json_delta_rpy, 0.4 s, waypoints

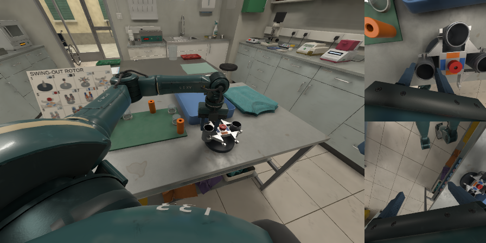R 370 -190 332, 0 0 -100, 0 100 0, 110. L 490 177 112, 0 1 -100, 51 -86 -1, 49. Base. Head 35 41. Camera 99 48 491, 62 43 -66, 57 -82 0

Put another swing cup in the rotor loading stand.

{"right": {"position": {"x": -0.1, "y": -0.1, "z": 0.0}}, "left": {"position": {"x": 0.0, "y": 0.0, "z": -11.0}, "rotation": {"roll": -0.1, "pitch": -0.1, "yaw": -0.2}, "grip": 0.36}, "base": {"forward": 0.1, "left": 0.0, "turn_left": 0.0}, "head": {"pan": -0.1, "tilt": 0.0}}
